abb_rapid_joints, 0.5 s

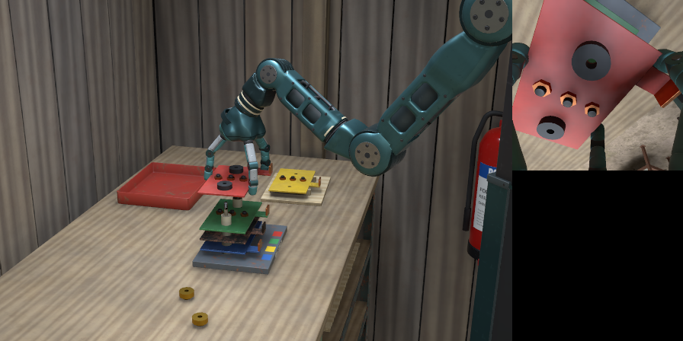R joints 63 30 94 14 -87 162, 329 -438 1016, 0 0 -100, -75 66 0, 124, tips 0 -79 152, 58 33 153, -57 33 154. Torso joints 771. Base. Camera 1003 840 1555, -45 -82 -34, -87 49 0
MoveAbsJ [63.3,30.1,94.3,13.9,-86.7,161.7], vmax, fine, tool0;
g_MoveTo 124.0;
Set_thumb [0.0,-78.9,152.2];
Set_index [57.6,33.3,153.2];
Set_middle [-56.8,32.8,153.6];
Set_torso [771.0];
Set_base [0.0,0.0,0.0];

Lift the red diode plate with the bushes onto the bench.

MoveAbsJ [52.8,29.1,98.7,14.6,-90.2,161.8], vmax, fine, tool0;
g_MoveTo 109.1;
Set_thumb [0.0,-67.6,154.6];
Set_index [50.6,27.3,154.2];
Set_middle [-50.7,27.8,153.6];
